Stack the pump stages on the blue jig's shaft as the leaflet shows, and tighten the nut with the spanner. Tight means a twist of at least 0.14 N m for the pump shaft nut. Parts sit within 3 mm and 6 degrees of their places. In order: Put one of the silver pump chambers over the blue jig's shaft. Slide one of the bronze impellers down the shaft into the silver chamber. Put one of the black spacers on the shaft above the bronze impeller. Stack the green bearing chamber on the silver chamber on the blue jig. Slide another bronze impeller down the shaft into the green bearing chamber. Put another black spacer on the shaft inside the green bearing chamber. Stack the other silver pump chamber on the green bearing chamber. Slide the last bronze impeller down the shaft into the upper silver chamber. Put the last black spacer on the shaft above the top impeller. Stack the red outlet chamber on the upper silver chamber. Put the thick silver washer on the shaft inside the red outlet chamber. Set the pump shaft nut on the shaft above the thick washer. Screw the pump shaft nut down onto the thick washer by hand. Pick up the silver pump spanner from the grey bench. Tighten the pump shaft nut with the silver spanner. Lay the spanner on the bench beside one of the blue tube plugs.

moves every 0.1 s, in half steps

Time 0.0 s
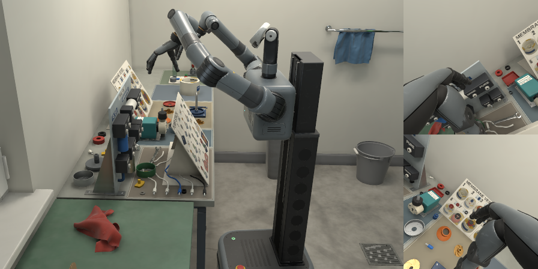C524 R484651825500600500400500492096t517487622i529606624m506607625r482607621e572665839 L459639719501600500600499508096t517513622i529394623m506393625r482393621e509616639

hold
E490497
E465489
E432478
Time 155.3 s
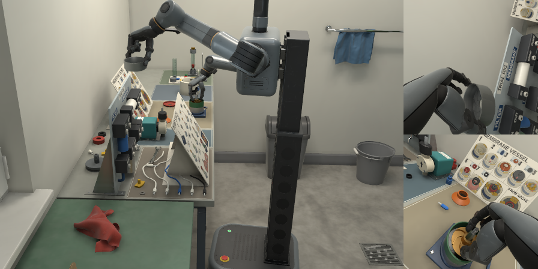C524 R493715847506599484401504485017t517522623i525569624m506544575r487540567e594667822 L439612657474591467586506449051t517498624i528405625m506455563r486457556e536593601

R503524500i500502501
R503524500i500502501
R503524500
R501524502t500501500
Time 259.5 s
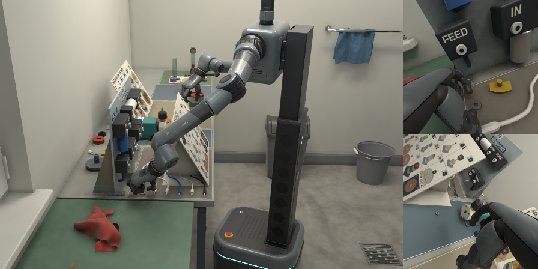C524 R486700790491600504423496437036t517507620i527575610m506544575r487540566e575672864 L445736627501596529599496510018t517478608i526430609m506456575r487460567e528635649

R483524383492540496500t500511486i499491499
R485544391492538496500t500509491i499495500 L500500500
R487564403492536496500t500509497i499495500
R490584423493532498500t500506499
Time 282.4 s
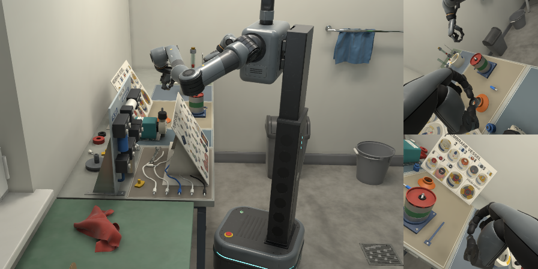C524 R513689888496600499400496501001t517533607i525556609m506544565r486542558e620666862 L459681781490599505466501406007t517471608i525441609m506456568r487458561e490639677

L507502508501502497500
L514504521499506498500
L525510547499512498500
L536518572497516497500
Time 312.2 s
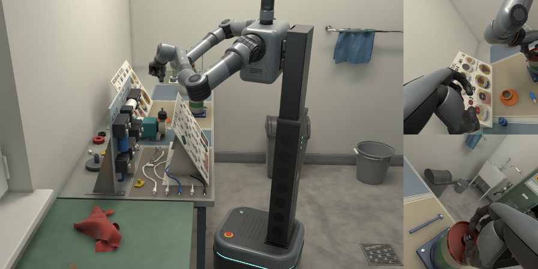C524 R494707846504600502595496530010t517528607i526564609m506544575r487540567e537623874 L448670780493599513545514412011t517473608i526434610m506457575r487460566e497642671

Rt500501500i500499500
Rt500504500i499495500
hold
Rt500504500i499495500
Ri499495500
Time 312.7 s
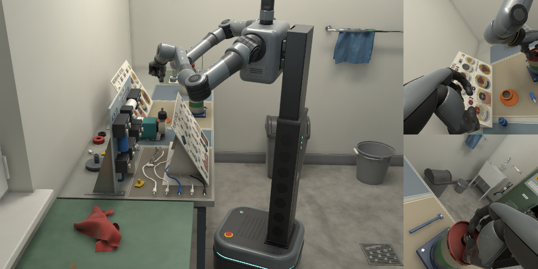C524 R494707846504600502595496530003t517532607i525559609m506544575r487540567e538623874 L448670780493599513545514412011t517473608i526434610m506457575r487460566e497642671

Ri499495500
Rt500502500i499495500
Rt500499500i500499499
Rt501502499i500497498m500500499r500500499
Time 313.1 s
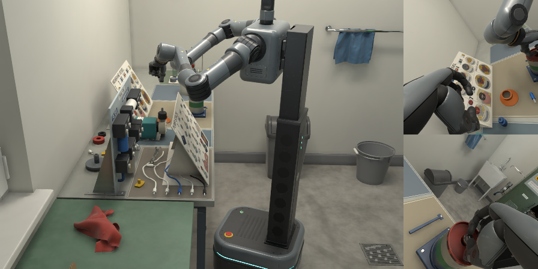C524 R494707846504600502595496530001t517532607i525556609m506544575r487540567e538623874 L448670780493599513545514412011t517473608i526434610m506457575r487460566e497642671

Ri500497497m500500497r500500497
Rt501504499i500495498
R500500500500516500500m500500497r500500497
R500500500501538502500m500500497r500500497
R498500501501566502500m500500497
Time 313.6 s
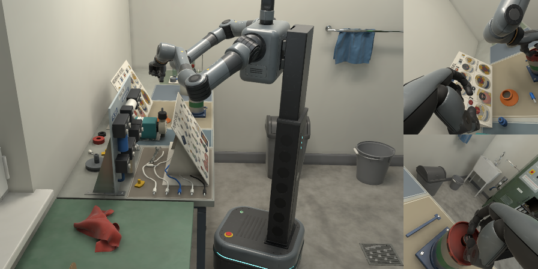C524 R494707846503600501599497517001t517533607i525556609m506544571r487540563e538624875 L448670780493599513545514412011t517473608i526434610m506457575r487460566e497642671

R498502501500594500500t501504498i500494497m500500497r500500497e523506517
R498502501499610498500t501506498i500493497m500500497
R498502501499614498500e548498534
R499502503500614500500i500493496m500500497r500501498
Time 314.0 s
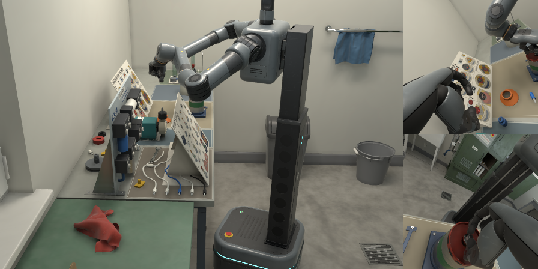C524 R494707846503600499588497452001t517533607i525556610m506544568r487540560e546624880 L448670780493599513545514412011t517473608i526434610m506457575r487460566e497642671

R499502503500614500500
R499502504500614500500e580482540
R499500504500614500500m500501498r500501498
R500500506500614500500
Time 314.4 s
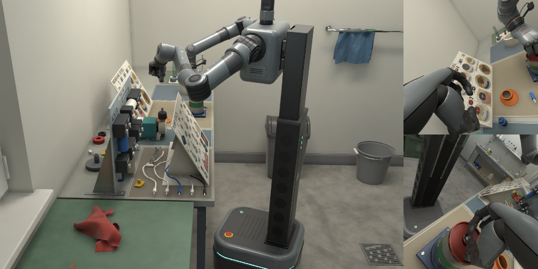C524 R494707845501600497521497402001t517533607i525556610m506544565r487541558e563621889 L448670780493599513545514412011t517473608i526434610m506457575r487460566e497642671

R500502506500612500500e580456523
R500500506500592500500
R501500504500562500500
R501502504500546500500e522474503
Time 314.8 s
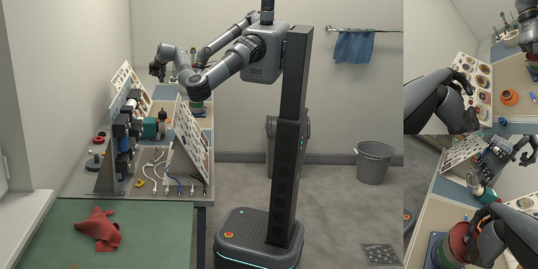C524 R493707846499600497446497416001t517534608i525557610m506545564r487542557e576613893 L448670780493599513545514412011t517473608i526434610m506457575r487460566e497643671

R501502504500540500500
R501502504501540502500
R503500503501540502500
R503500501498542501500e544536504
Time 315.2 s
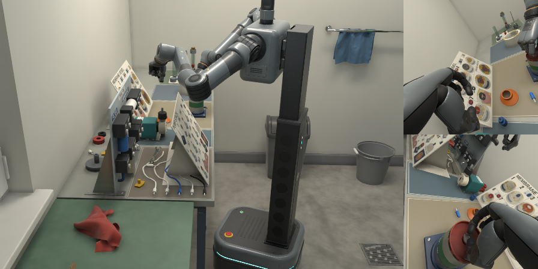C524 R493707846498600498423497436001t517534608i525557610m506545564r487542557e580610893 L448670780493599513545514412011t517473608i526434610m506457575r487460566e497642671

R503502501500544500500
R504502501500544500500
R504502501500546500500
R504502501500554500500
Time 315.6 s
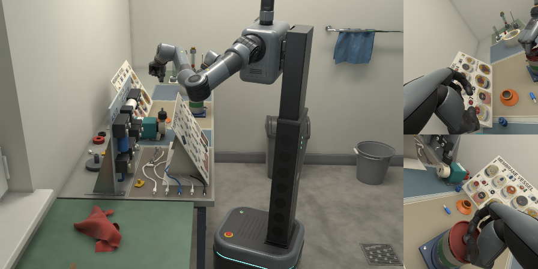C524 R493707846498600498406497465001t517533608i525556610m506545564r487542557e589621893 L448670780494599513545514412011t517473608i526434610m506457575r487460566e497643671

R504502501502576499500
R504502501502598499500
R504502501503610501500e488592477
R504502501503606501500
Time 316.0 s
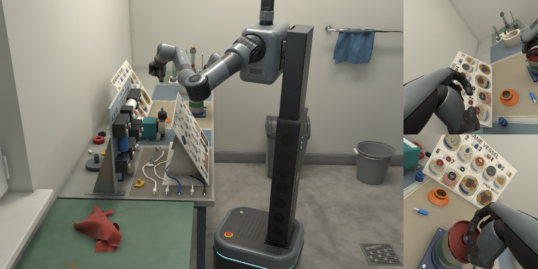C524 R493707847497600500405497532001t517534608i525557610m506545564r487542557e591637890 L448670780493599513545514412011t517473608i526434610m506457575r487460566e497642671

R504500499502580499500
R504500499502550499500t501504498i500494497
R504500499502522499500t500501499i500498499
Rt500499500i500501500
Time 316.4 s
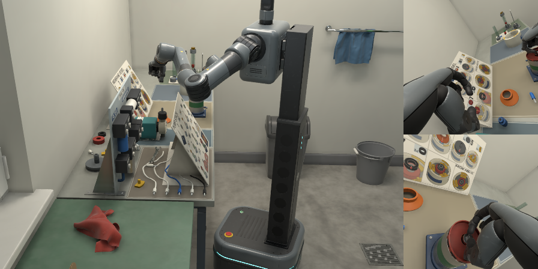C524 R494707847497600502426496568001t517533608i525557610m506545564r487542557e585648885 L448670780494599513545514412011t517473608i526434610m506457575r487460566e497642671

Rt500498500i500502500
R502500499500500500500t500497500i500503500
Rt500497500i500503500
Rt500494500i501507500m500499502r500499502
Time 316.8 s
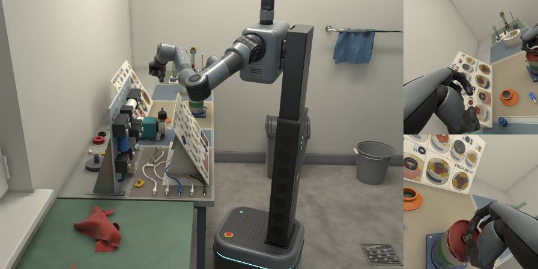C524 R494707847497600502427496568005t517531607i525559610m506545564r487542557e585648885 L448670780493599513545514412011t517473608i526434610m506457575r487460566e497642671

Rt500497500i500505499m500499505r500499505
Rm500500506r500498506
Rm500500506r500499506
R500500500500496500500m500500506r500499505
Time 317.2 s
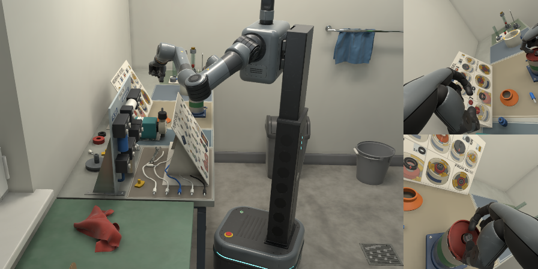C524 R494707847497600502427496568010t517528607i526564609m506544570r487540563e585648885 L448670780493599513545514412011t517473608i526434610m506457575r487460566e497642671

R500500500500482500500
R500500500500462500500m500500503r500500502e519460519
R500500500500428500500
R498500501498400501500
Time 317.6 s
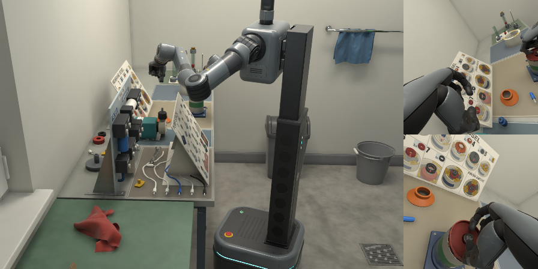C524 R494707847497600501409497542010t517528607i526564609m506544574r487540566e589640888 L448670780493599513545514412011t517473608i526434610m506457575r487460566e497642671

R500500500498392501500
R501500502498396501500
R498498501498418501500
R494496502499442503500
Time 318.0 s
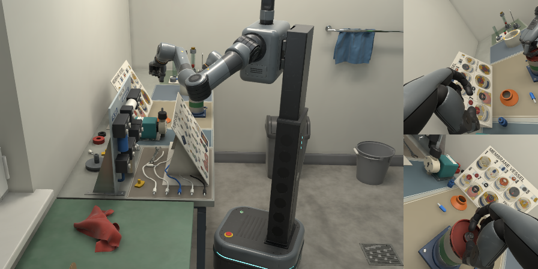C524 R494708847498600499403497476010t517528607i526564609m506544575r487540566e591623893 L448670780493599513545514412011t517473608i526434610m506457575r487460566e497642671

R498498501498452501500
R500498500498456501500e455446505
R499498503500458500500
R499500503500458500500e455462499 Le500502500
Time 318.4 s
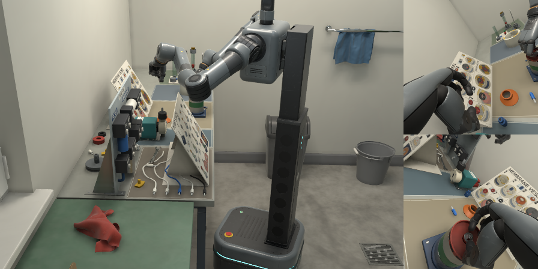C524 R493707847497600497420496440010t517528607i526564609m506544575r487540566e582612893 L448670780493599513545514412011t517473608i526434610m506457575r487460566e497642671

R500500500500456500500
R501500497499456498500
R501500496499456498500
R501500496500456500500
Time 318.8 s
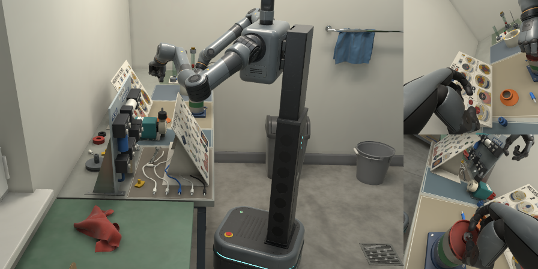C524 R493707847498600497440496420010t517528607i526564609m506544575r487540566e576612893 L448670780493599513545514412011t517473608i526434610m506457575r487460566e497643671

R501500497500442500500
R501500497499414498500
R499500496499394498500e421538479
R499502496500386500500
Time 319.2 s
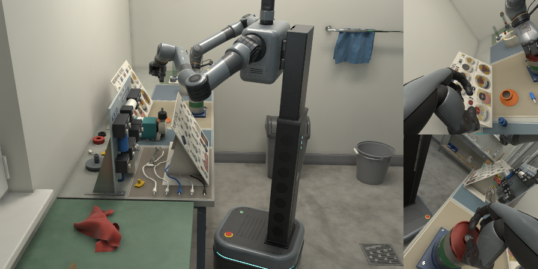C524 R494707846501600496500496400010t517528607i526564609m506544575r487540566e565619890 L448670780493599512545514412011t517473608i526434610m506457575r487460566e497643671

R499500498500384500500e411526463
R504500499500384500500
R504500499502386499500e421512455
R502502499503386501500
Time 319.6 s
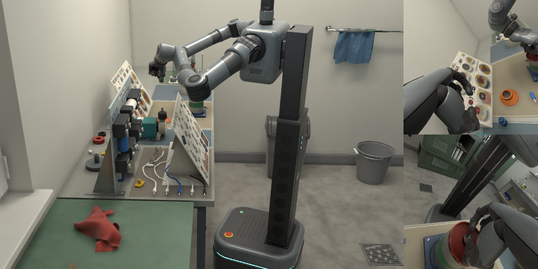C524 R494707846503600496569496427010t517528607i526564609m506544575r487540566e547624882 L448670780493599512545514412011t517473608i526434610m506457575r487460566e497643671

R501502502503384501500e444500460
R503502501503384501500
R501500502503398501500
R503500501503428501500
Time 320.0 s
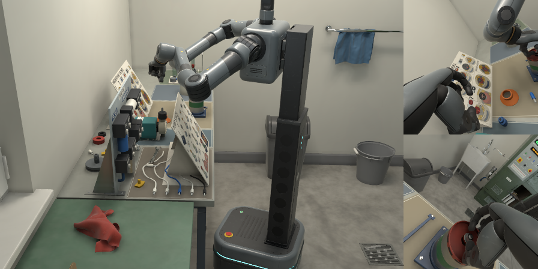C524 R494707846503600500599497512010t517528607i526564609m506544575r487540566e539624875 L448670780493599513545514412011t517473608i526434610m506457575r487460566e497642671

R501500502503460501500e489490493
R501502502502484499500
hold
R500500500
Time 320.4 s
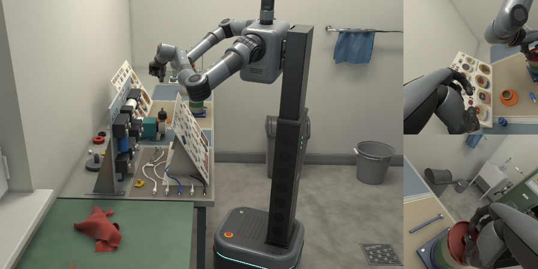C524 R494708846504600501595496530010t517528607i526564609m506544575r487540566e537622874 L448670780493599513545514412011t517473608i526434610m506457575r487460566e497642671

hold
hold
R500498500501500502500
Rt500505500i499495500
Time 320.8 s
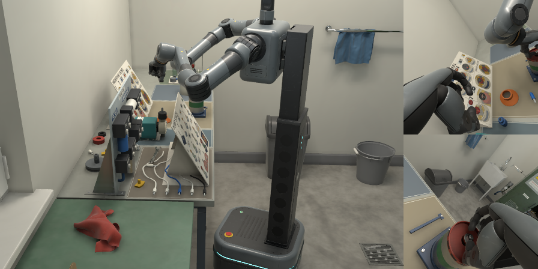C524 R494707846503600502595497530009t517528607i526564609m506544575r487540566e537622874 L448670780493599513545514412011t517473608i526434610m506457575r487460566e497642671

hold
Ri499495500
Ri499495500
Ri499495500
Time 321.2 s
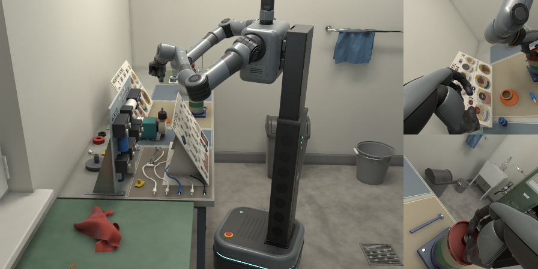C524 R494707846503600502595497530001t517533608i525558609m506544575r487540566e537622874 L448670780493599513545514412011t517473608i526434610m506457575r487460566e497642671

Rt500502500i499495500
Rt501499500i500499499
Rt501502499i500497498m500500499r500500499
R499500498502508499500t501502498i500497497m500500497r500500497
R499500498502522499500t501504498i500495498
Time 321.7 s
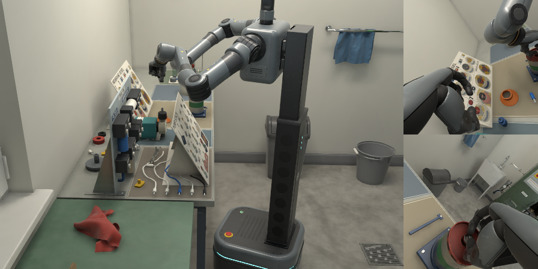C524 R494707846503600502596497527001t517533607i525556609m506544574r487540565e537622874 L448670780493599513545514412011t517473608i526434610m506457575r487460566e497642671

R497500499500548500500t500505498m500500497r500500497
R497500499498582501500i499494497m500500497r500500497
R498500501500606500500t501505498i500493496m500500497e532502525
R498502501500614500500t501506498m500500497r500500497
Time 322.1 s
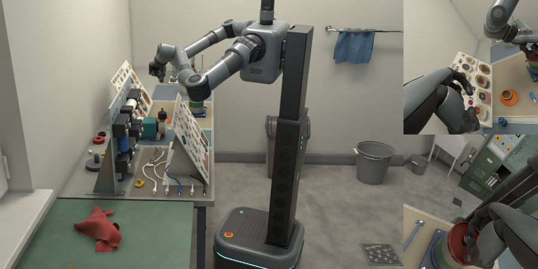C524 R494707846503600500592497462001t517533607i525557609m506544569r487540561e541624877 L448670780493599513545514412011t517473608i526434610m506457575r487460566e497643671

R498500501500614500500m500500497r500500497
R499500503500614500500m500500497e572490543
R499500503500616500500m500500497r500501498
R499500503500616500500e586478540
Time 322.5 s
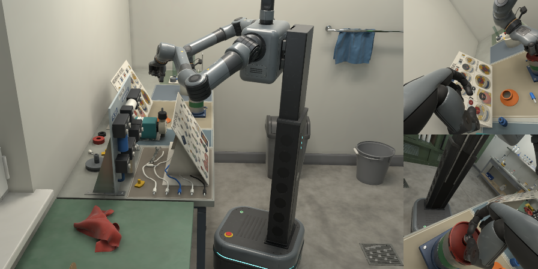C524 R494707846502600498541497409001t517533607i525557609m506544566r487540558e556622886 L448670780493599513545514412011t517473608i526434610m506457575r487460566e497642671

R499500504500614500500m500501498r500501499
R499500504501614502500e583460526
R499500504501600502500m500501498r500501499
R501500504499572503500
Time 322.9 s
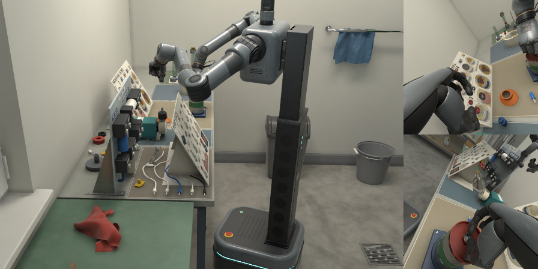C524 R493707846500600498461498408001t517533607i525557610m506545564r487541557e572615892 L448670780493599513545514412011t517473608i526434610m506457575r487460566e497643671

R501500504499550503500
R501500504500540500500e511470501
R501500504500538500500
R501500504501540502500
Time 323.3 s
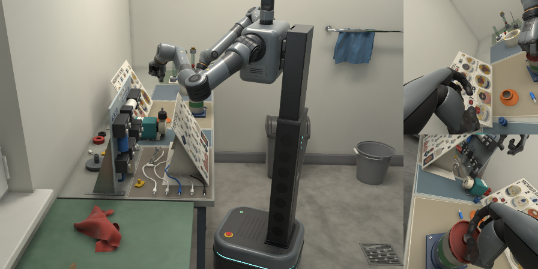C524 R493707846498600497429497430001t517534607i525557610m506545563r487542557e577609893 L448670780493599513545514412011t517473608i526434610m506457575r487460566e497642671

R503500501501540502500e540520505
R503500501500540500500
R503500501500542500500
R504500501501542502500
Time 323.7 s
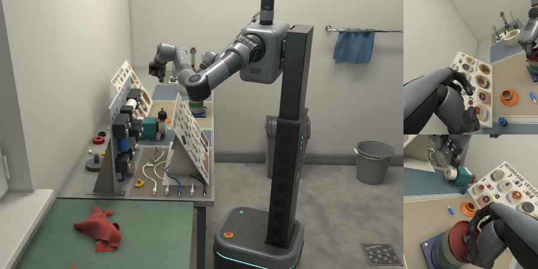C524 R493707846498600498413497451001t517534608i525557610m506545563r487542557e585616893 L448670780494599513545514412011t517473608i526434610m506457575r487460566e497643671

R504500501501542502500
R504502499500556500500
R504502501500582500500
R504500501500602500500
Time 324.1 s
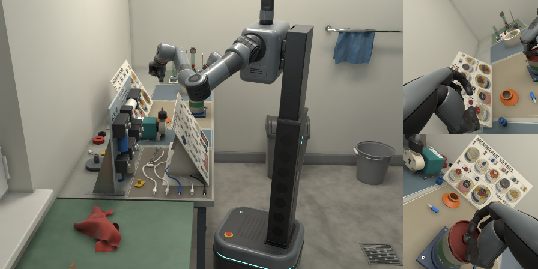C524 R493707847497600499400497505001t517534608i525557610m506545563r487542557e592627892 L448670780494599513545514412011t517473608i526434610m506457575r487460566e497642671

R504500499503612501500
R504500499503604501500e462592471
R504500499502574499500
R502500499502542499500
